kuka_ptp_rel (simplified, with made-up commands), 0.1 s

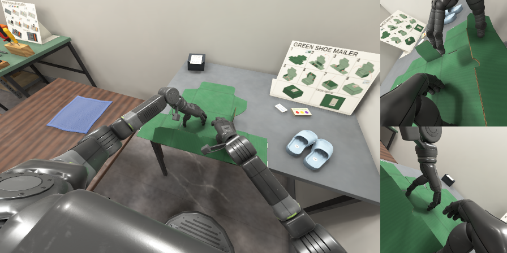R joints 27 12 -52 103 1 -58 32, 471 58 69, 31 16 -94, 82 45 35, 88, tips 17 -7 124, 21 96 125, 4 96 125, -12 97 122, -28 98 106. L joints 41 32 -40 74 71 -63 -44, 533 185 17, 2 0 -100, -49 87 -1, 79, tips 15 0 124, 21 -95 125, 3 -94 125, -12 -95 122, -27 -95 107. Torso joints 320. Base. Head 20 51. Camera 66 27 625, 58 22 -79, 35 -94 -1

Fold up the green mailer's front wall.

R: PTP_REL {A1 -0.23, A2 0.59, A3 -0.12, A4 1.76, A5 1.32, A6 -0.84, A7 -1.05}
R: GRIP(75.2)
R: SET_thumb({thumb_x -0.5, thumb_y 1.8, thumb_z 0.1})
L: GRIP(84.3)
L: SET_middle({middle_x 0.7, middle_y -1.1, middle_z 0.2})
